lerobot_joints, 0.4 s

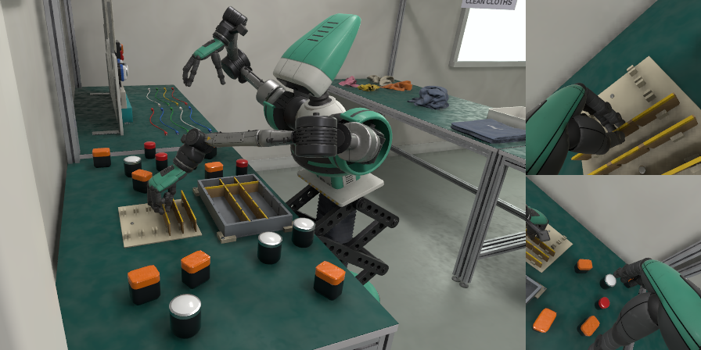R joints 154 61 -82 116 102 -102 57, 423 -197 337, 0 0 -100, 100 0 0, 96, tips 15 -12 123, 21 106 124, 4 106 125, -13 107 122, -28 104 102. L joints 128 29 -115 94 72 -57 68, 640 56 41, 0 1 -100, -100 9 0, 0, tips 15 -38 126, 24 -53 126, 6 -53 126, -10 -40 66, -22 -39 60. Torso joints 125. Camera 864 1050 590, -43 -81 -40, -89 45 5
{"right_j1.pos": 153.7, "right_j2.pos": 60.8, "right_j3.pos": -82.4, "right_j4.pos": 115.7, "right_j5.pos": 101.6, "right_j6.pos": -102.4, "right_j7.pos": 56.5, "right_grip.pos": 100, "right_thumb_x.pos": 14.9, "right_thumb_y.pos": -12.0, "right_thumb_z.pos": 123.1, "right_index_x.pos": 21.1, "right_index_y.pos": 105.6, "right_index_z.pos": 124.2, "right_middle_x.pos": 3.9, "right_middle_y.pos": 106.3, "right_middle_z.pos": 125.3, "right_ring_x.pos": -12.6, "right_ring_y.pos": 106.7, "right_ring_z.pos": 121.6, "right_little_x.pos": -28.2, "right_little_y.pos": 104.3, "right_little_z.pos": 102.2, "left_j1.pos": 127.9, "left_j2.pos": 28.7, "left_j3.pos": -114.7, "left_j4.pos": 94.0, "left_j5.pos": 72.4, "left_j6.pos": -57.1, "left_j7.pos": 68.4, "left_grip.pos": 0, "left_thumb_x.pos": 15.2, "left_thumb_y.pos": -37.7, "left_thumb_z.pos": 125.5, "left_index_x.pos": 24.5, "left_index_y.pos": -52.7, "left_index_z.pos": 126.4, "left_middle_x.pos": 6.4, "left_middle_y.pos": -52.8, "left_middle_z.pos": 126.3, "left_ring_x.pos": -10.1, "left_ring_y.pos": -40.2, "left_ring_z.pos": 66.3, "left_little_x.pos": -21.6, "left_little_y.pos": -38.7, "left_little_z.pos": 59.6, "t1.pos": 124.7}

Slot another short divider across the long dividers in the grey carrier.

{"right_j1.pos": 153.7, "right_j2.pos": 60.8, "right_j3.pos": -82.4, "right_j4.pos": 115.8, "right_j5.pos": 101.6, "right_j6.pos": -102.4, "right_j7.pos": 56.5, "right_grip.pos": 100, "right_thumb_x.pos": 14.9, "right_thumb_y.pos": -12.0, "right_thumb_z.pos": 123.1, "right_index_x.pos": 21.1, "right_index_y.pos": 105.6, "right_index_z.pos": 124.3, "right_middle_x.pos": 3.9, "right_middle_y.pos": 106.3, "right_middle_z.pos": 125.3, "right_ring_x.pos": -12.6, "right_ring_y.pos": 106.7, "right_ring_z.pos": 121.6, "right_little_x.pos": -28.2, "right_little_y.pos": 104.3, "right_little_z.pos": 102.2, "left_j1.pos": 128.3, "left_j2.pos": 28.8, "left_j3.pos": -114.3, "left_j4.pos": 94.0, "left_j5.pos": 73.0, "left_j6.pos": -57.6, "left_j7.pos": 67.9, "left_grip.pos": 0, "left_thumb_x.pos": 16.2, "left_thumb_y.pos": -49.4, "left_thumb_z.pos": 120.7, "left_index_x.pos": 22.4, "left_index_y.pos": -47.5, "left_index_z.pos": 123.2, "left_middle_x.pos": 5.4, "left_middle_y.pos": -48.7, "left_middle_z.pos": 123.0, "left_ring_x.pos": -10.1, "left_ring_y.pos": -40.2, "left_ring_z.pos": 62.3, "left_little_x.pos": -20.5, "left_little_y.pos": -39.8, "left_little_z.pos": 56.2, "t1.pos": 124.7}
